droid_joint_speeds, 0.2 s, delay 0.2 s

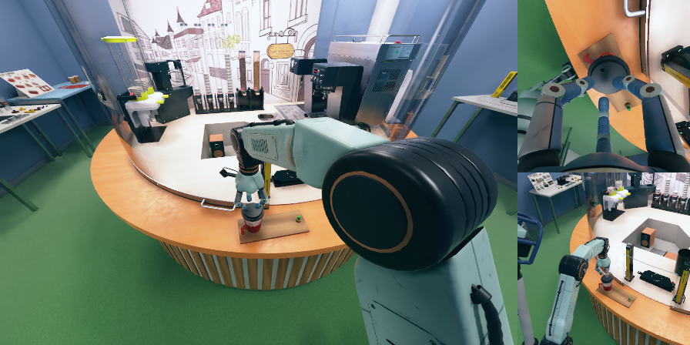R joints -25 21 80 -5 68 77, 482 222 150, 0 0 -100, 64 -77 0, 32, tips 0 -24 147, 21 12 147, -20 12 146. Torso joints 149. Base. Camera 69 207 612, 79 -3 -62, -3 -100 0

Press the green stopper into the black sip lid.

[0.08, -0.04, 0.07, 0.02, -0.04, -0.08, 0.75, 0.000, -0.012, -0.003, 0.010, 0.006, -0.001, -0.014, 0.004, -0.001, 0.000, 0.000, 0.000, 0.00]
